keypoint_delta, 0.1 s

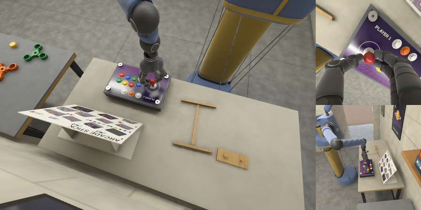R -33 653 423, 0 100 1, -96 0 -26, 27, tips 0 -25 176, 15 24 178, -15 24 178. Base. Camera 765, -1 92 40, 100 1 0

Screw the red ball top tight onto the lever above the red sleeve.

R499499499499501486504501514t500500500i500497500m500500500 B500500500
